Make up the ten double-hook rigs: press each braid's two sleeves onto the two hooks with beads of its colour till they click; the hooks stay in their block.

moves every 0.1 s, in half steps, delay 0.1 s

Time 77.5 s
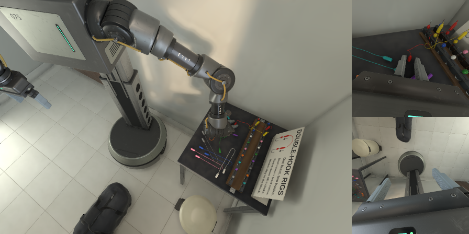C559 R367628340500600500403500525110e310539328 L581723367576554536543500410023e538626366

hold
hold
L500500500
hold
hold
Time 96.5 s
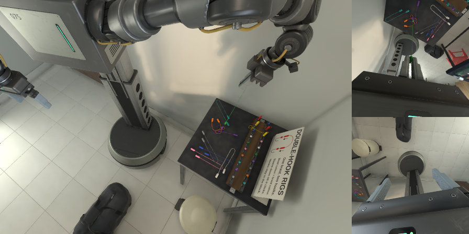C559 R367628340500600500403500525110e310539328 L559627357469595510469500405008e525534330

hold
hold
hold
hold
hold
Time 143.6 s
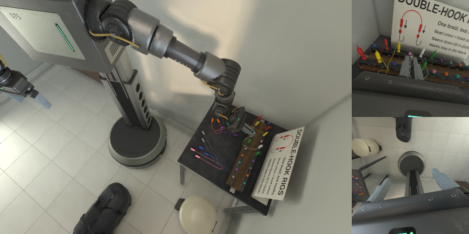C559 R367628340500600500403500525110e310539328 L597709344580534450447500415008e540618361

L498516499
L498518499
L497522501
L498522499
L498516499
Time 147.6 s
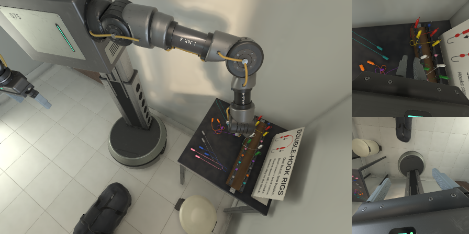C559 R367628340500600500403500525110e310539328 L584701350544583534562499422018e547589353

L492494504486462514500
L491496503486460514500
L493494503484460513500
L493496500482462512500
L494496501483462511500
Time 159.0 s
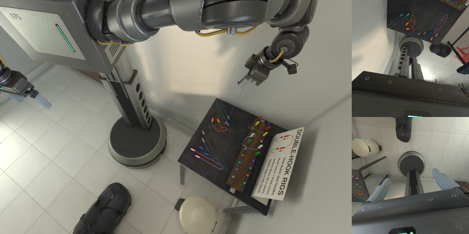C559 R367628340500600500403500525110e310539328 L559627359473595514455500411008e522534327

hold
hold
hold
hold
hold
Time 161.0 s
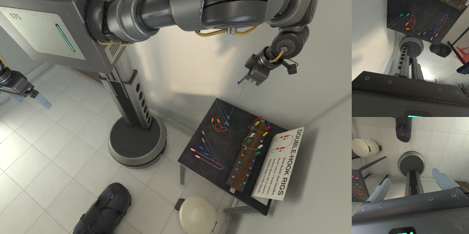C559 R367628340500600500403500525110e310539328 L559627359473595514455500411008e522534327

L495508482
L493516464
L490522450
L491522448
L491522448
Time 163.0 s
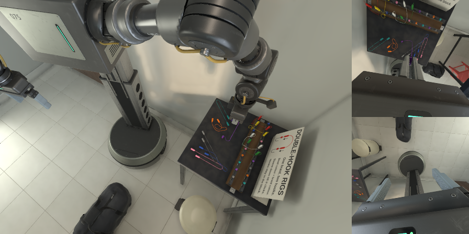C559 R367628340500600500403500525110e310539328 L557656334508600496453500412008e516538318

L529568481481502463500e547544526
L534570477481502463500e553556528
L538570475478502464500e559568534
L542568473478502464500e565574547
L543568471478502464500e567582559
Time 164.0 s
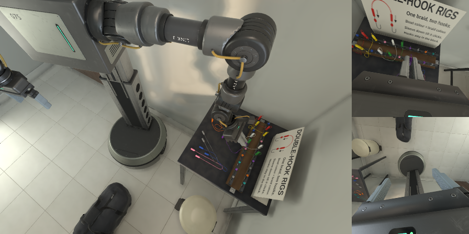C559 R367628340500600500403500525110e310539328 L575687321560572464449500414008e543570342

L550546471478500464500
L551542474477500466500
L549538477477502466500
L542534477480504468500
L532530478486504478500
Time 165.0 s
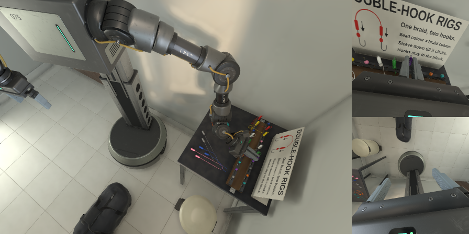C559 R367628340500600500403500525110e310539328 L592704310580535451447500415008e542619372

hold
hold
hold
hold
hold
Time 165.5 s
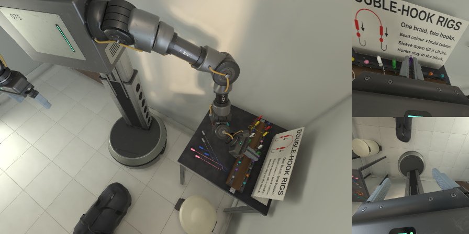C559 R367628340500600500403500525110e310539328 L592704310580535451447500415008e542619372

hold
hold
hold
L501500498498500496500
L501498498495500489500
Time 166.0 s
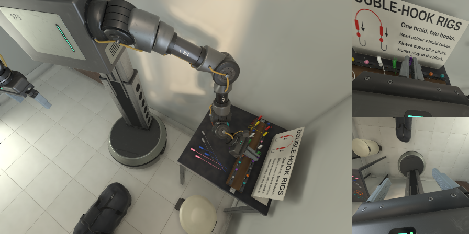C559 R367628340500600500403500525110e310539328 L592704310580535451447500415008e542619372

L503498499491500484500
L504498498488502482500
L503498499489502483500
L500498500493500488500
L498498499497500493500
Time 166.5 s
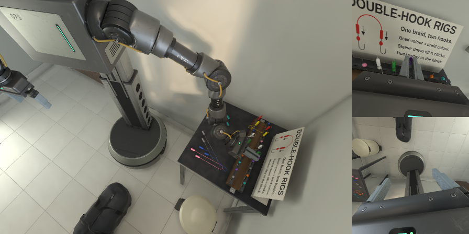C559 R367628340500600500403500525110e310539328 L593704310583521448447500415008e537629372

hold
L500500500498500499500
hold
hold
hold
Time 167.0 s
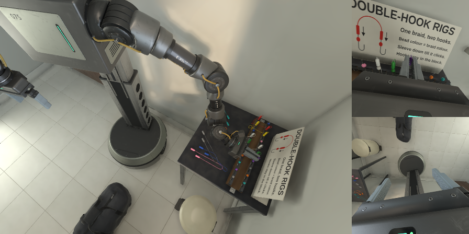C559 R367628340500600500403500525110e310539328 L593703310583519448447500415008e535631372

L499502502
L499506502
L499510502
L499512502
L501512503
L499514502
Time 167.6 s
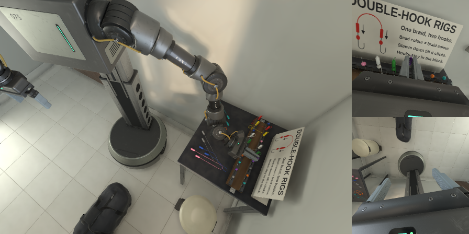C559 R367628340500600500403500525110e310539328 L593705310583519448447500415008e534633372

L500512500
L498512499
L499512502
L499514502
L499516502
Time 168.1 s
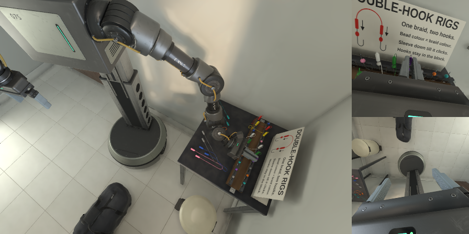C559 R367628340500600500403500525110e310539328 L593708310583519448447500415008e531636372

L498516499
L498520499
L498522499
L500518500
hold
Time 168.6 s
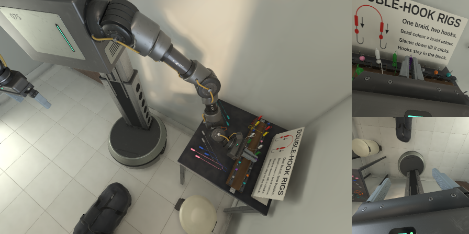C559 R367628340500600500403500525110e310539328 L593710310584517448447500415008e529640372

L497510501
L497504498
L497500498
L498496499
hold
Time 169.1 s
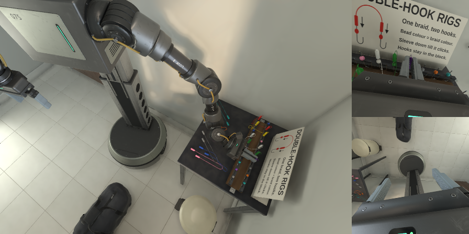C559 R367628340500600500403500525110e310539328 L593710310583518448447500415008e529639372

hold
hold
hold
hold
hold
hold
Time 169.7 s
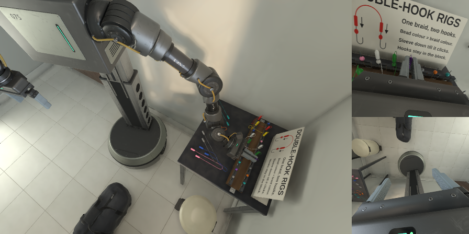C559 R367627340500600500403500525110e310539328 L593710310583519448447500415008e530638372

L502498501500500500510
hold
hold
hold
L496496502502500501500
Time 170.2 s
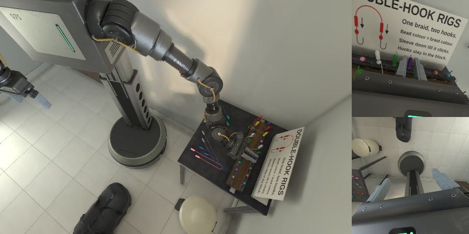C559 R367628340500600500403500525110e310539328 L593710310583519448447500415018e530638372

L484486509504502505500
L471472519508504513500
L455460532514506522500
L442456541517508528500
L430460552522508532500
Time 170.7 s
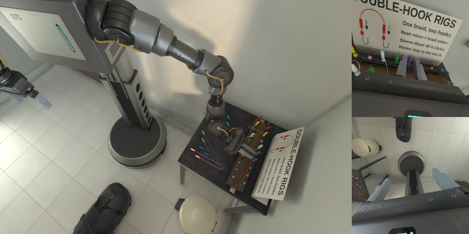C559 R367628340500600500403500525110e310539328 L587704315579531447445500417018e539626374

L423470562524510533500
L420482570526510534500
L419496578526510534500
L423508583526508534500
L428518587526508534500
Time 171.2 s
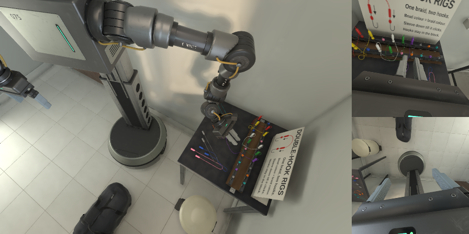C559 R367628340500600500403500525110e310539328 L568699331563560451438501421018e549597367

L434528586526508534500
L441536578527510532500
L454540566528508530500
L467540550526508527500
L481536533518504519500
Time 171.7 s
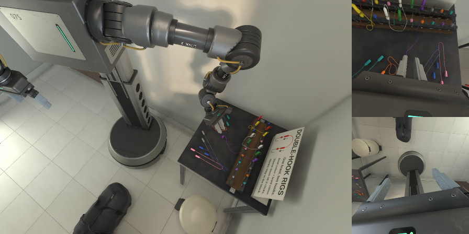C559 R367627340500600500403500525110e310539328 L555706349541583463433500426018e549589362

L490528519511502512500
hold
L498504503
hold
hold
L500500500
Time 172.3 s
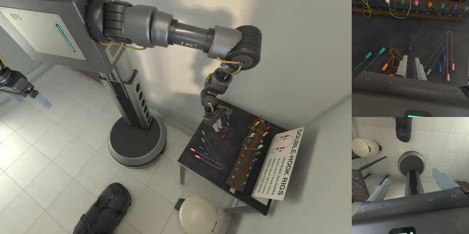C559 R367628340500600500403500525110e310539328 L553711352534588468432500427018e549589362

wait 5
L498500499
hold
L498500499
hold
hold
L502508497493502496505
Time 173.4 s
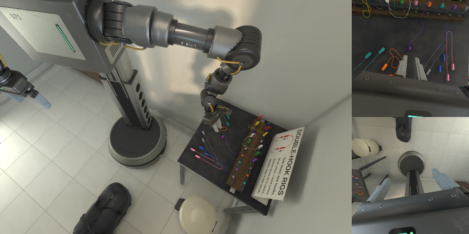C559 R367628340500600500403500525110e310539328 L552711352534588468432500427018e549589362

L506518494488502490500
L512528493483500482500
L517532492479500477500e491578571
L518532491474500473500e480596580
L517530489473500472500
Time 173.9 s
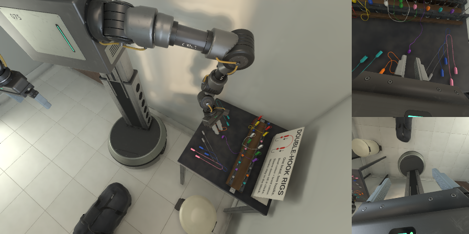C559 R367627340500600500403500525110e310539328 L554716351543581460431500427023e549599372

L517526489474500473500
L515522488476500475500
L517520485483500482500
L519518482489500491500
L517510485
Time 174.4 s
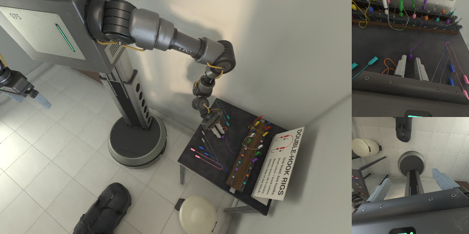C559 R367628340500600500403500525110e310539328 L558722348557562446431500427023e541620387

hold
hold
hold
hold
L500500500501500498483
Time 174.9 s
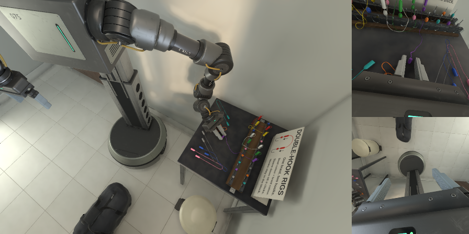C559 R367628340500600500403500525110e310539328 L560724346558560445431499427023e540622387

hold
L500500500500500500500
hold
hold
hold
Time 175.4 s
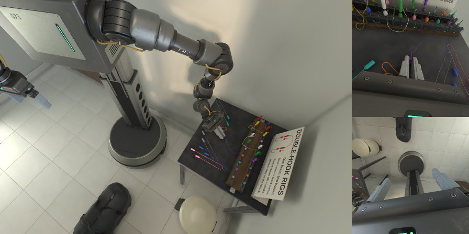C559 R367628340500600500403500525110e310539328 L561724346558560445431500427008e540622387

L500500500500500500497
hold
L498488499
L498468496
L499442487
L498422474
L496414452
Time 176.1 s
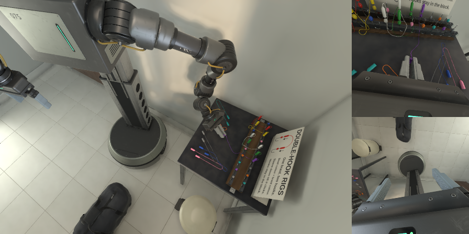C559 R367628340500600500403500525110e310539328 L560717345558560445431500427008e543618386

L493420428
L496436408
L500456395
L508476390
L517492387
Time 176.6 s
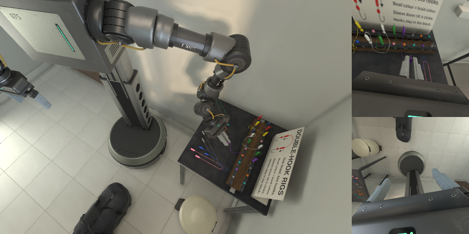C559 R367628340500600500403500525110e310539328 L560701325558560445431500427008e548602371

L529504395
L539514406
L541518427503498499500
L536518449
L526512472
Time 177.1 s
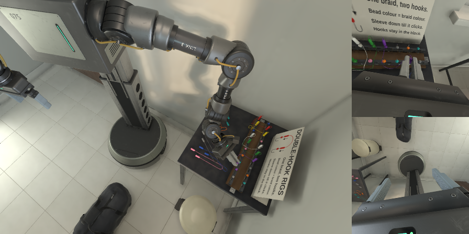C559 R367628340500600500403500525110e310539328 L568703302559560446432501427008e547601364

hold
hold
hold
hold
hold
hold
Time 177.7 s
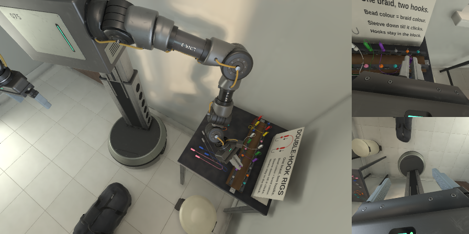C559 R367628340500600500403500525110e310539328 L570705300559560446432501427008e547603364

L500504500
L498508499
L497512501
L497512501
L500512500
L500512500
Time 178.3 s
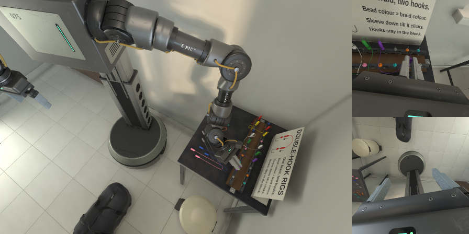C559 R367628340500600500403500525110e310539328 L570707300559560446432501427008e546606364

L500514500
L500512500
L499514502
L499516502
L499518502
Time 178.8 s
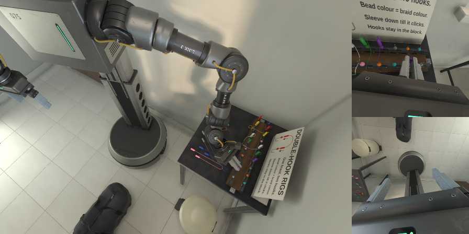C559 R367627340500600500403500525110e310539328 L570709300559560446432501427008e545609365

L500520500
L500522500
L500516500
L496516502501502503500
L497512501
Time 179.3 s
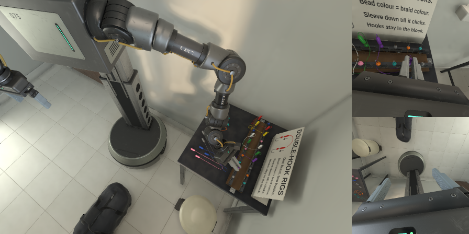C559 R367627340500600500403500525110e310539328 L570711300560559446432501427008e544612366

L498508499
L500504500
L500500500
hold
L497500501
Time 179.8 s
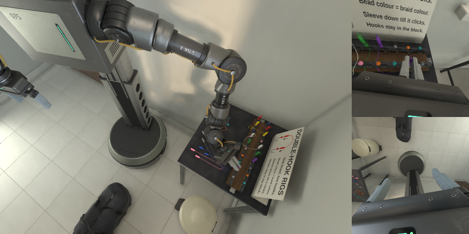C559 R367628340500600500403500525110e310539328 L570711300559559445431500427008e544611366

hold
L500500500
hold
L500500500500500500510
hold
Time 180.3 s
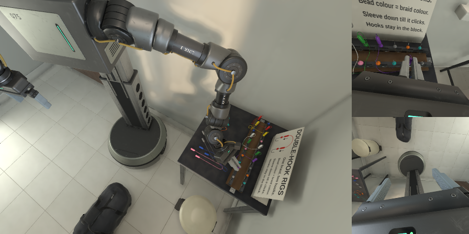C559 R367627340500600500403500525110e310539328 L570711300558560445431500427008e545611366

hold
hold
hold
hold
hold
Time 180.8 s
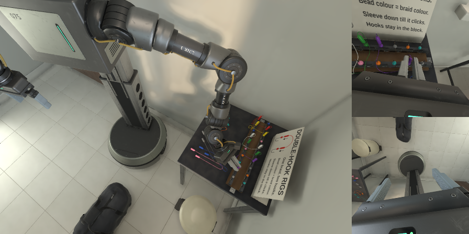C559 R367628340500600500403500525110e310539328 L570711300558560445431500427018e545611366

hold
L498496503503500502500
L491492511507498507500
L482484517513498513500
L474482521517496521500
L471476522523496527500
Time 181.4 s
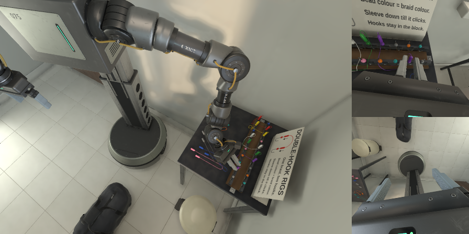C559 R367628340500600500403500525110e310539328 L568710302556565448432500427018e546606364

L468476527526494529500
L466476530528494530500
L463478533528494530500
L463478533528494530500
L461480534528494533500
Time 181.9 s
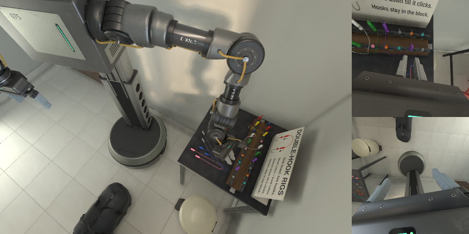C559 R367628340500600500403500525110e310539328 L560704308541584465435500424018e548585354

L458482535528494533500
L454486537527494532500
L451490537527496532500
L451494537526496534500
L451498537526494534500
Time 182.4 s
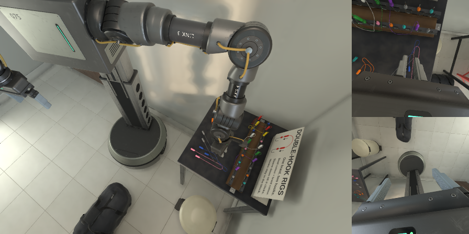C559 R367628340500600500403500525110e310539328 L550700316518597486438500421018e546574347

L451502537524494533500
L451506537524494533500
L452510536524496533500
L456514531524496533500
L458518530524496533500
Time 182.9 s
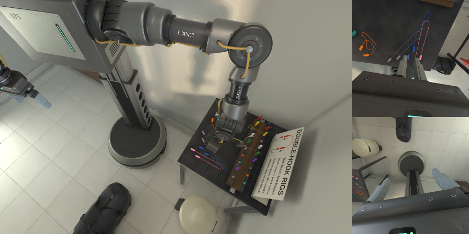C559 R367628340500600500403500525110e310539328 L539701325492599506442500419018e546575348

L465518525521494533500
L472520520521494530500
L480520516517496525500
L482522509512498518500
L488516507508500510500
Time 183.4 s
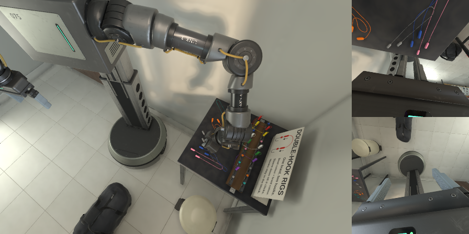C559 R367627340500600500403500525110e310539328 L531706331466591522445500416018e547595356

L493510503504500505500
hold
hold
hold
hold
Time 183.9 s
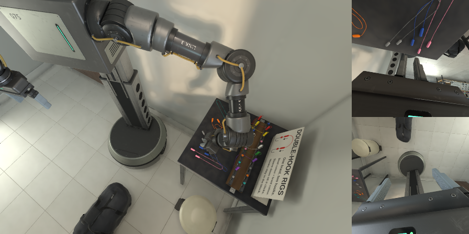C559 R367628340500600500403500525110e310539328 L530708332461589525446500416018e545602356

hold
L498514499
L499530502
L499548502498498499500
L500554500
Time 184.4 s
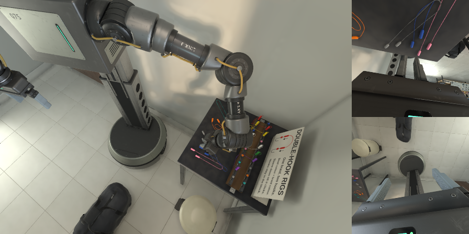C559 R367628340500600500403500525110e310539328 L530712332462589525446500416018e544605356

L500554500
L500548500
L500540500
L500534500
L500522500
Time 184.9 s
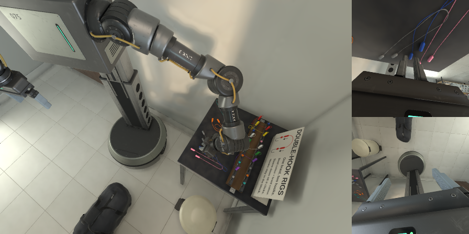C559 R367628340500600500403500525110e310539328 L530723332462589524446500416018e539616354

L499512502
L500504500
hold
hold
hold
L500500500500500500488
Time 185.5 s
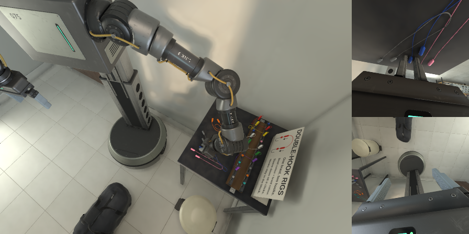C559 R367628340500600500403500525110e310539328 L530726332462589524446500416018e538619353

hold
hold
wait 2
L498500499500500500497
L500496500
L500478500
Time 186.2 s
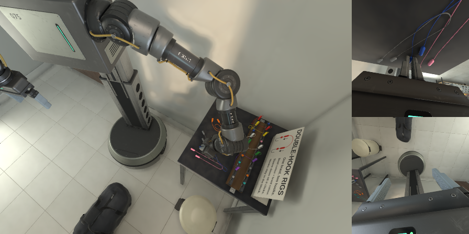C559 R367628340500600500403500525110e310539328 L530726332462589524446500416007e538619353

L502452501
L502422497
L505400496
L508384491
L511380491
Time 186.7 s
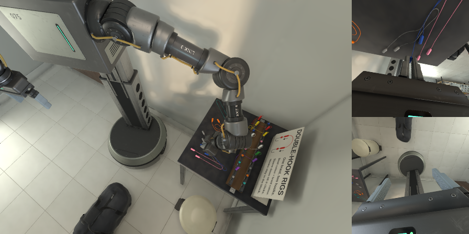C559 R367628340500600500403500525110e310539328 L530713331462589524446500416007e544606356

L509380487501502503500
L506382487
L506380487
L510376488
L512376489501500503500
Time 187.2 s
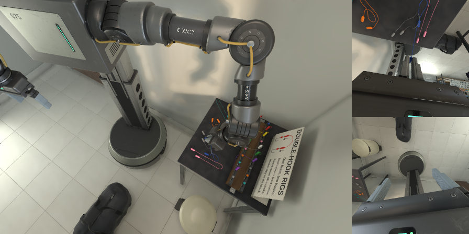C559 R367628340500600500403500525110e310539328 L532684328462589525445500416007e544568345

L514376490
L511378491
L510378488
L509378489
L508378491502502501500
